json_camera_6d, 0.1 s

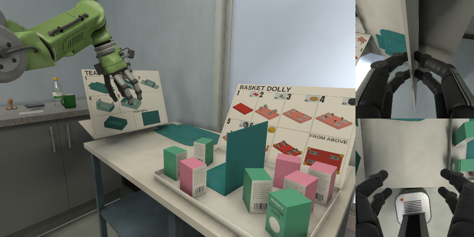R -176 -73 693, 28 84 45, 68 16 -72, 90, tips 18 -53 147, 18 52 147, -18 52 147, -18 -52 147. L -259 -213 1005, 45 88 17, -62 17 77, 0, tips 19 3 146, 18 -9 146, -18 -8 146, -18 5 145. Base. Camera 320, -1 -97 -23
{"right": {"position": [-0.176, -0.073, 0.693], "rotation": [0.675, -0.513, 0.530, 0.681, 0.156, -0.716], "gripper": 0.090, "thumb": [0.018, -0.053, 0.147], "index": [0.018, 0.052, 0.147], "middle": [-0.018, 0.052, 0.147], "ring": [-0.018, -0.052, 0.147]}, "left": {"position": [-0.259, -0.213, 1.005], "rotation": [-0.644, 0.449, -0.620, -0.621, 0.167, 0.766], "gripper": 0.000, "thumb": [0.019, 0.003, 0.146], "index": [0.018, -0.009, 0.146], "middle": [-0.018, -0.008, 0.146], "ring": [-0.018, 0.005, 0.145]}, "base": [0.000, 0.000, 0.000]}

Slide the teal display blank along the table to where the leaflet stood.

{"right": {"position": [-0.175, -0.073, 0.694], "rotation": [0.675, -0.512, 0.531, 0.681, 0.157, -0.715], "gripper": 0.090, "thumb": [0.018, -0.054, 0.147], "index": [0.018, 0.053, 0.147], "middle": [-0.018, 0.053, 0.147], "ring": [-0.018, -0.053, 0.147]}, "left": {"position": [-0.271, -0.213, 1.008], "rotation": [-0.643, 0.447, -0.622, -0.622, 0.168, 0.764], "gripper": 0.000, "thumb": [0.018, -0.018, 0.134], "index": [0.018, 0.024, 0.125], "middle": [-0.018, 0.022, 0.127], "ring": [-0.018, -0.020, 0.130]}, "base": [0.004, -0.006, -0.007]}
